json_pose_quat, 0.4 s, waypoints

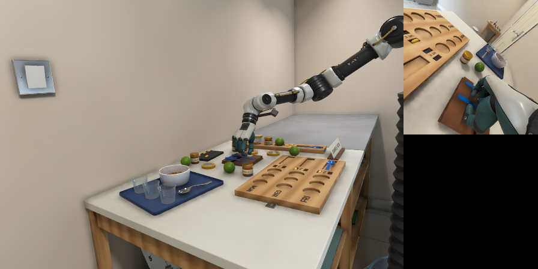R 439 -586 23, 0 0 -100, 99 17 0, 7, tips 17 31 106, 18 63 107, 7 43 74, -10 40 66, -22 39 59. Base. Camera 1246 34 316, -66 -73 -18, -73 68 -7
{"arm": {"position": [0.439, -0.586, 0.023], "rotation": [0.001, 0.644, 0.765, -0.001], "gripper": 0.007, "thumb": [0.017, 0.031, 0.106], "index": [0.018, 0.063, 0.107], "middle": [0.007, 0.043, 0.074], "ring": [-0.010, 0.040, 0.066], "little": [-0.022, 0.039, 0.059]}, "base": [0.000, 0.000, 0.000]}

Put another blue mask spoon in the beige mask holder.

{"arm": {"position": [0.443, -0.585, 0.009], "rotation": [0.000, 0.649, 0.761, 0.000], "gripper": 0.000, "thumb": [0.017, 0.036, 0.106], "index": [0.018, 0.059, 0.107], "ring": [-0.010, 0.041, 0.065], "little": [-0.021, 0.039, 0.059]}}
